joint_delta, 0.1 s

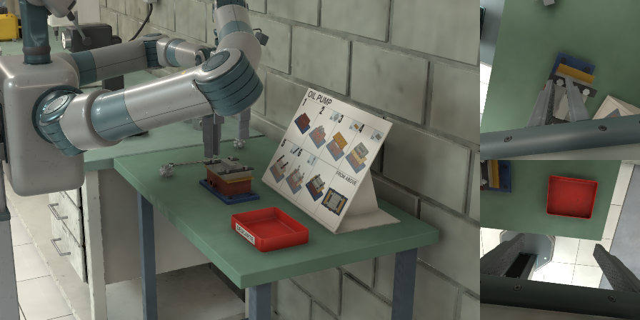R joints 122 57 -90 124 -60 102 -109, 428 -282 280, 0 0 -100, 0 -100 0, 128. L joints 94 25 -86 112 95 -94 -152, 521 58 108, 0 0 -100, 86 52 0, 21. Torso joints 648. Camera -258 -1834 756, 40 86 -31, 91 -42 0

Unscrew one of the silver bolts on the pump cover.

L487501493504484508501500
